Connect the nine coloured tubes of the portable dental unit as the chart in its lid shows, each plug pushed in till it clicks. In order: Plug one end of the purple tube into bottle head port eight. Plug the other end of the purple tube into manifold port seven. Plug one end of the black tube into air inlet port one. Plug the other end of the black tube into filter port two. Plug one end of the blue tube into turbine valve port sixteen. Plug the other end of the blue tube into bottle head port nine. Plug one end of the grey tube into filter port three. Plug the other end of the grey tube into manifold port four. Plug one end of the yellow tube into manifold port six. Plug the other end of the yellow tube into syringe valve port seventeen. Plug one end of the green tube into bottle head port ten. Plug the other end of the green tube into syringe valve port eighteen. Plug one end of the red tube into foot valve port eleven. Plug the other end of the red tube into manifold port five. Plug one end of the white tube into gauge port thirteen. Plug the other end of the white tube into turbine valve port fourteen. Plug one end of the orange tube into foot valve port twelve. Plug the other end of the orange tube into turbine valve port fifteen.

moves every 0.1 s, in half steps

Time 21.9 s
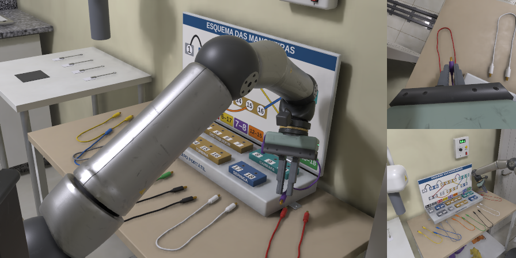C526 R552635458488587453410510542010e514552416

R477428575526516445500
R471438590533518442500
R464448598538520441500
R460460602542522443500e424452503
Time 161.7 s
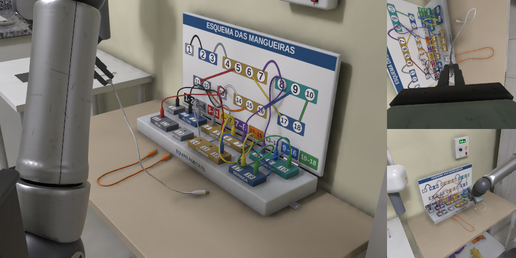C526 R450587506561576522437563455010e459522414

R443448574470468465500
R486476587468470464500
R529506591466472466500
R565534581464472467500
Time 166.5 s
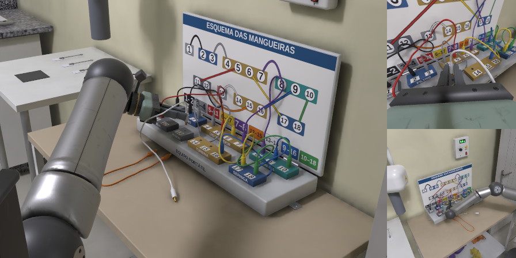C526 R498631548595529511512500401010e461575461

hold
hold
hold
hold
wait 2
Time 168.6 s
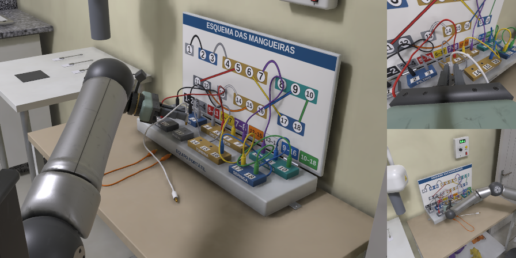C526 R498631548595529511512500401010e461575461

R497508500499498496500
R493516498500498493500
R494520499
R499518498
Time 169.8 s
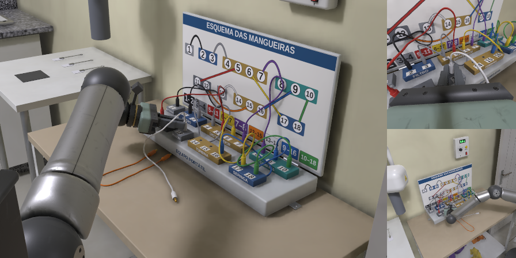C526 R497638547596524512513500401010e458581463

hold
hold
R500510500
R500502500
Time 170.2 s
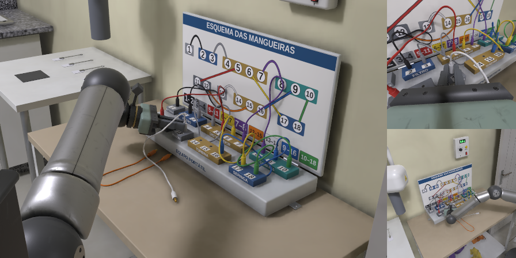C526 R497639547596524512513500401010e458581463

hold
hold
R502502499498500501513
hold
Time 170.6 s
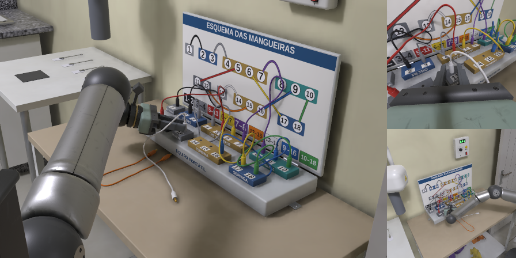C526 R497639547596526512513499401023e459580463

R500500500500500500500
hold
R498498501500500500505
R489488499
R476476495
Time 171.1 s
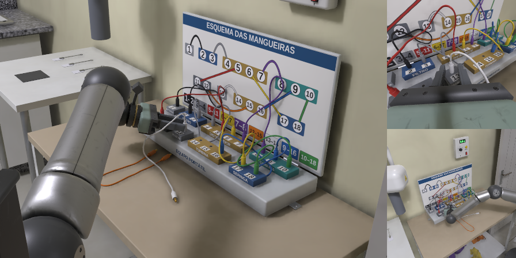C526 R496638547596526512513499401028e458580463

R468462492498500501500
R470450488496498508500
R490434477486490528500e540410460
R519426465473482551500e580382431
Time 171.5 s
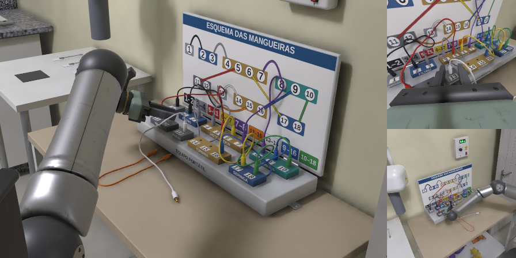C526 R490629545594532513515497401028e460567458

R553430454466472567500e611380405
R574444448464464575500e627404392
R587462446469460574500e629440396
R588480450475460570500e625480409
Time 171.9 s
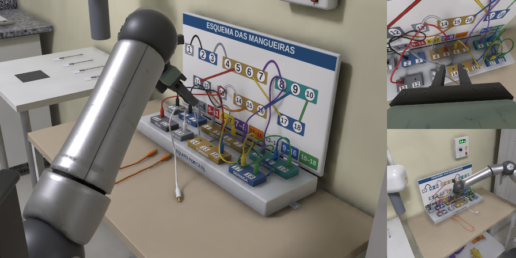C526 R503615535563576517541487410028e486546436

R580496459482464559500
R568512468489470549500
R548526483495482529500
R531530494499494511500
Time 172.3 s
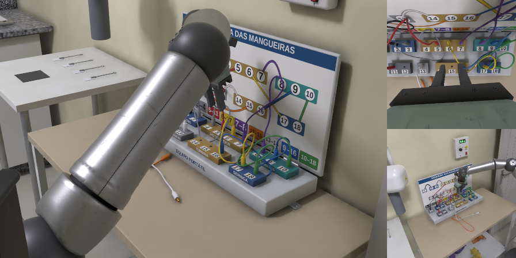C526 R520616526521596518567499425028e505550426

R513520500500498503500
hold
R500502500
hold
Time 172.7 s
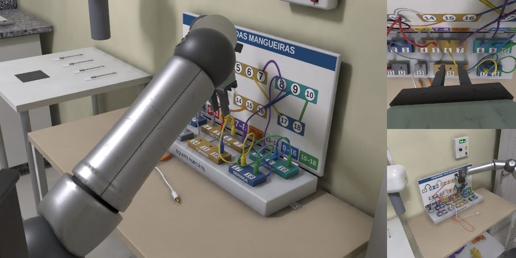C526 R521619526520596518567500426028e506552426

R500498500
R495488496
R487480490498506501500
R475478477495522504500
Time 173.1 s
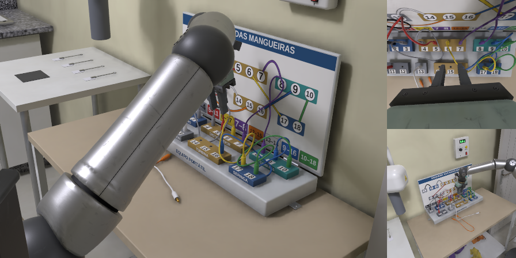C526 R520617525520596518567500426028e505550425

R463482468494540505500
R454490463490560503500
R449498456485576504500e465488520
R446504456486582501500e466492521
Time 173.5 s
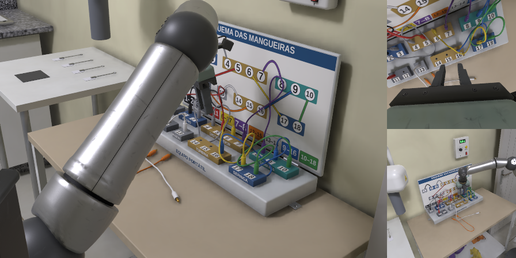C526 R510614517521598501528495404028e498545426

R450510455485584494500e463494524
R449520456484584489500e464500528
R451530459486582485500e466508531
R456538463485580481500e468514534
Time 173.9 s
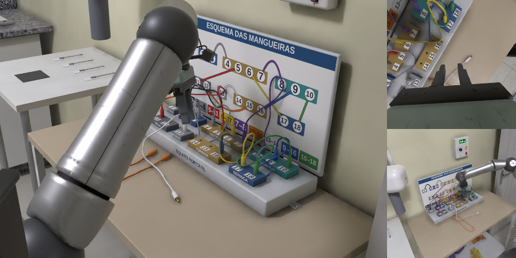C526 R499618507521595477464486408028e490545432

R458544464485580477500e470520540
R464550467485578471500e473526541
R470554468486574468500
R478554471487562470500
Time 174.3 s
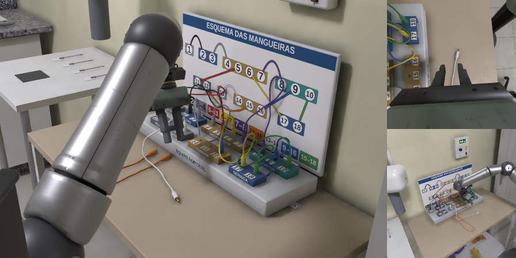C526 R491629499520587455416491446028e484550440

R485552474490548475500
R491548479495526486500
R499536486499508496500
R501520492
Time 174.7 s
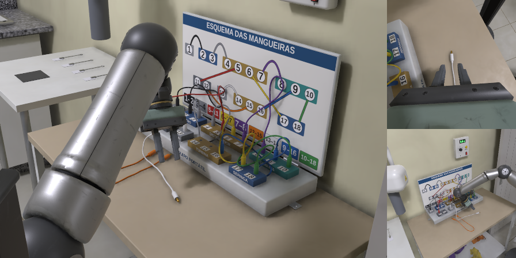C526 R489639495519582446406500467028e483554444

hold
hold
hold
R504510492500500500494
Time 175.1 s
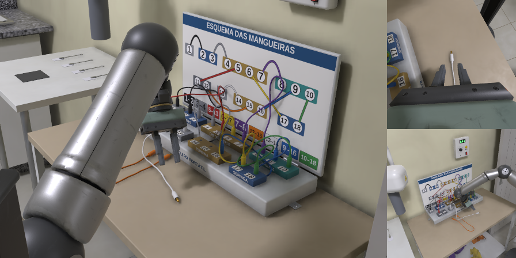C526 R489640494519582446406500466028e483554444

R507520480
R511532471
R511542469498500501500
R510548470
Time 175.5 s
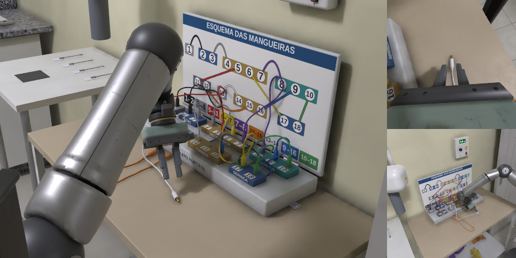C526 R491648488519582446406500467022e485554443

R509550475500502500500e519512498
R506542485
R502530493
R499516498
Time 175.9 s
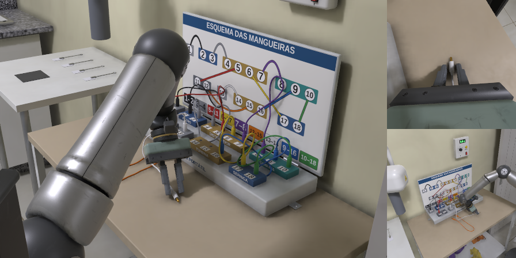C526 R492656485519582446405500467022e488556443

hold
hold
R500498500500500500477
hold
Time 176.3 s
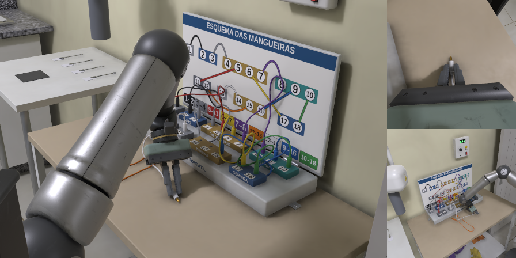C526 R492657485519582446405500467011e488557443

R500500500
hold
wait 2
R500484500
R501464502
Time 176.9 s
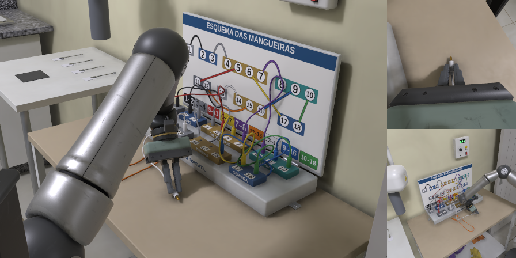C526 R492654485519582446405500467010e488556443

R501448504
R502436506502500499500
R504424512512508486500
R509414521528516471500e470438460
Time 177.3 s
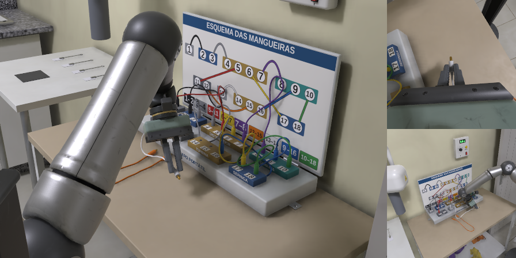C526 R493639487523584451405509472010e484548438

R510412533544524459500e458428449
R516414543557532453500e449428446
R518424557567536456500e449440451
R524434567572538460500e456456459
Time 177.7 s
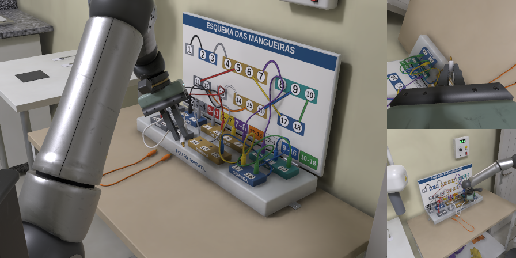C526 R497621498544588483412546509010e474533427

R527446578577536466500e462470471
R529458586580534473500e469480483
R531476592582532482500
R531492592583528487500
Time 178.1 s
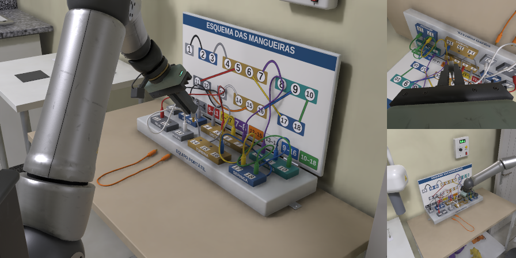C526 R503613518560577520429539559010e467529424

R528514579577524491500
R522532564570518499500e455512530
R516544551557512502500e445518537
R507556532540506502500e463528541
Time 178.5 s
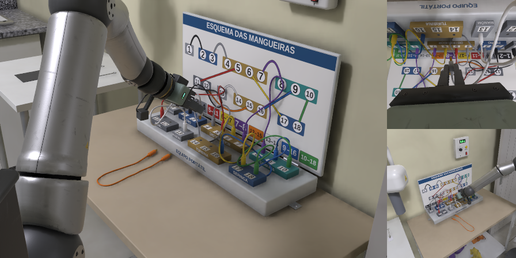C526 R507620531565561546439506579010e459532430

R506564518521504501500
R503556508510502500500
R501540502
R500520500
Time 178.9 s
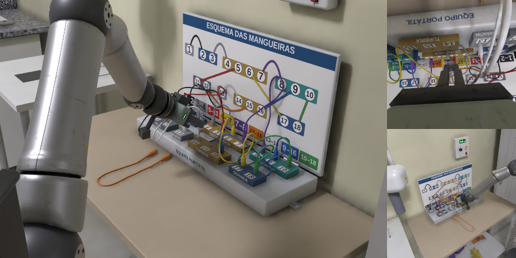C526 R508630532565557549440500580010e456537436

hold
hold
hold
hold
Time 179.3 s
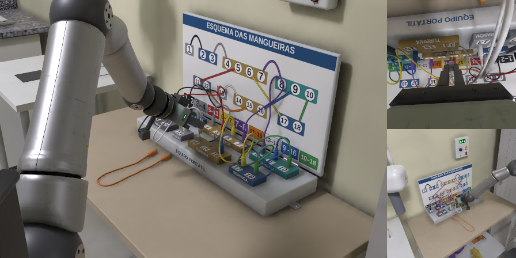C526 R508631532565557549440500580010e456537437

hold
hold
hold
hold
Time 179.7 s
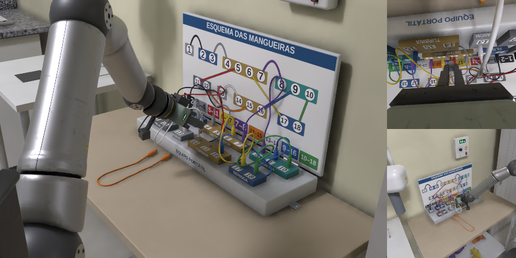C526 R508631532565557549440500580010e456537437

R502510499498500504500
R502522499496500505500
R502524499498500504500
R498520501
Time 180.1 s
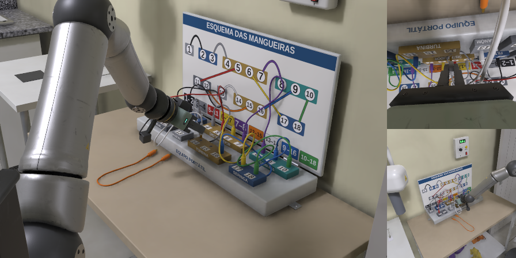C526 R508635532564560548440499580010e457539438

R500516500
R500516500
R500514500
R500516500
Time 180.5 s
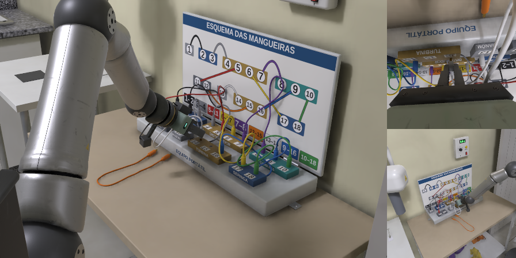C526 R508637532564560549440499580010e457540439

R500518500
R499520498
R499522498
R499524498
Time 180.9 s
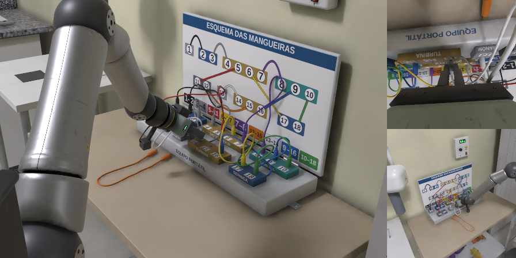C526 R508639532564559549440499580010e456541440

R500522500
hold
R500508500
R500502500
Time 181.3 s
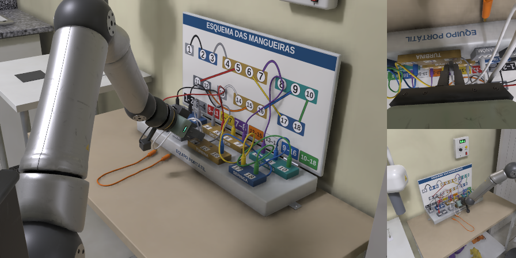C526 R508639532564559549440499580010e456541441

R500502500497500502500
hold
hold
R500502500500500500514
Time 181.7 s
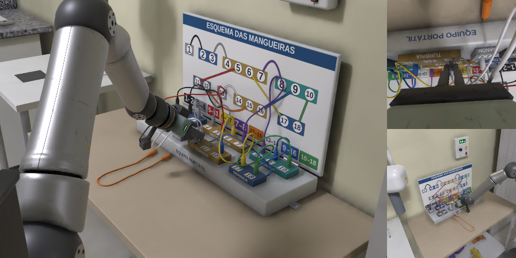C526 R508639532564560548440500580010e457541440

hold
hold
hold
R500496500500500500504
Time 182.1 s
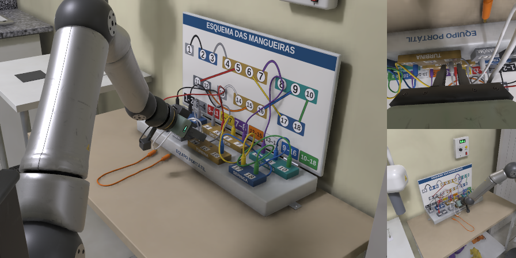C526 R508639532564560548440500580028e457541441

R494488495
R487476490
R479466486
R472456484
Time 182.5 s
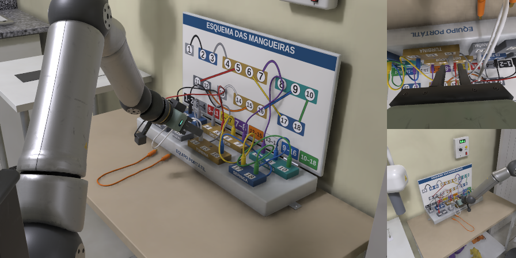C526 R505633530564560548440500580028e456538437

R460448480497494502500
R448444482495488504500
R431448490494482505500
R412460504492478506500
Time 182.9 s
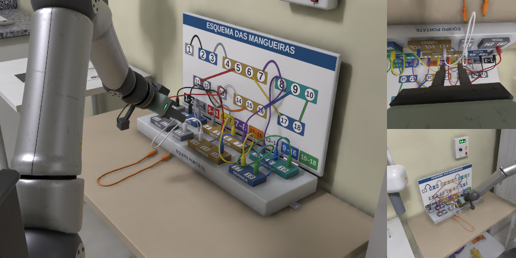C526 R491622527557564552432501573028e453529426

R406482522493478508500
R407506536493476508500
R421536535492476506500
R442554527494480505500
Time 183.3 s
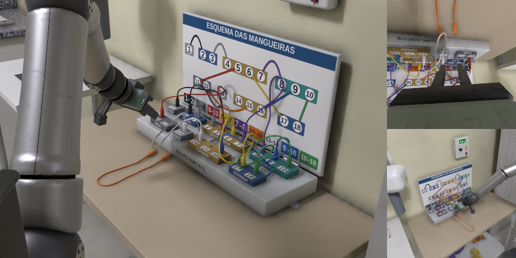C526 R472625534544569557420501560028e451529427

R471562512496484505500
R494562502498488504500e504518525
R504552499498492501500e505518524
R505540504
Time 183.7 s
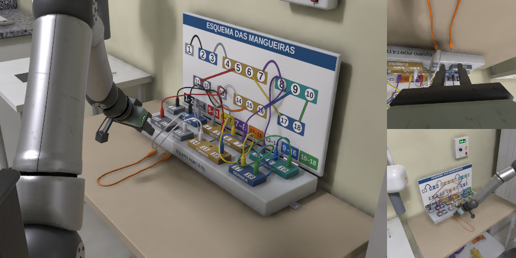C526 R471638535538571559415500553028e451534433

R502520503
hold
hold
hold
hold
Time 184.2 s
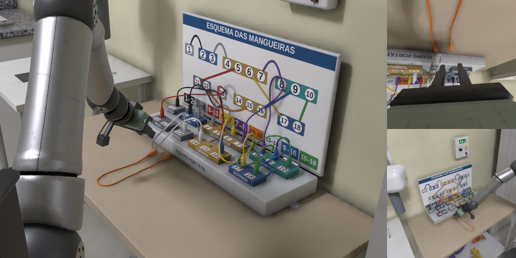C526 R471639535538571559415500553028e451535435

R502512503500500500495
R503524508
R506538511
R507546512
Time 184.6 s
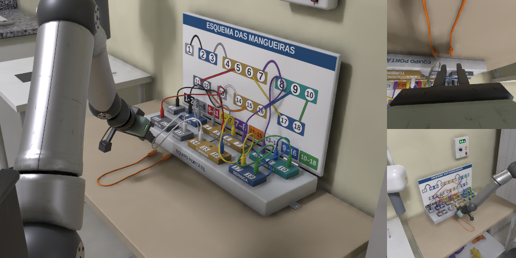C526 R472646537538571559415500553023e451538438

R507550512
R505548509
R502540506501502502500
R500528503
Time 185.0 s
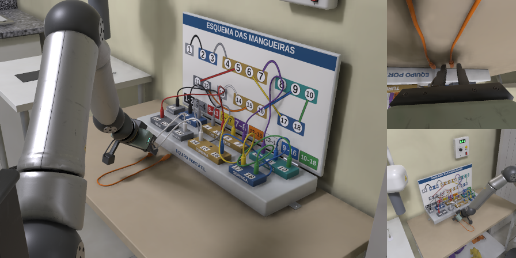C526 R473655539538571559416500554023e451545444

R500514500
hold
hold
R500500500500500500477
hold
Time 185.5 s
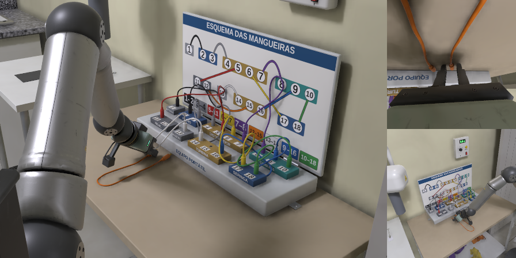C526 R473657539538571559416500554023e451546445

hold
hold
hold
hold
R497480500
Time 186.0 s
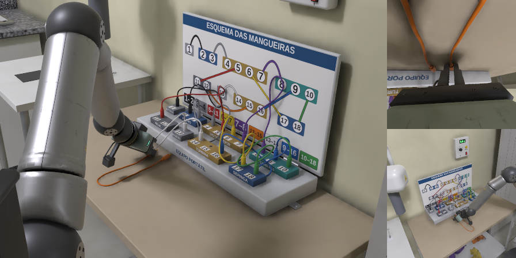C526 R473657539538571559416500554010e451546445

R497458500
R493444498
R486436498499498498500
R478420497497494492500
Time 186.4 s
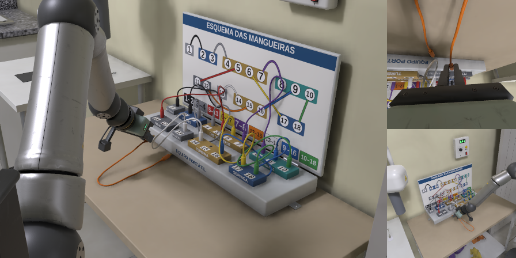C526 R470643538538571560415501553010e450539439

R472410496493488488500
R464402495486478478500
R455396494478470469500
R450396493473464465500
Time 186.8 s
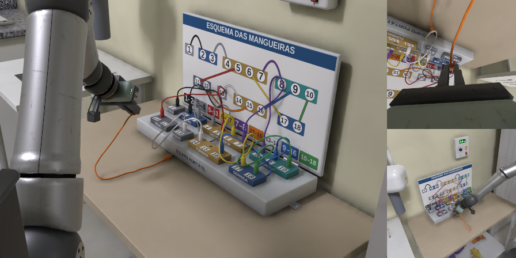C526 R463623537540571558410519538010e450531429

R448398495471460462500
R444400495471458459500
R438400498471458459500
R436402499470458460500
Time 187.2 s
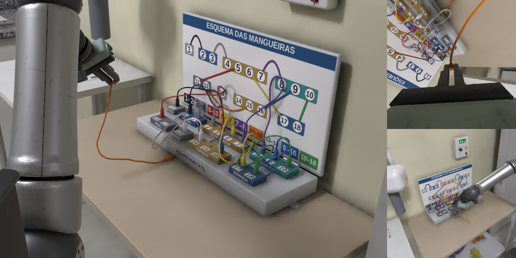C526 R448598536543571555416554497010e449526422

R434404500469458463500e492500499
R431406502469458463500
R433410508468458462500
R434420523468458462500
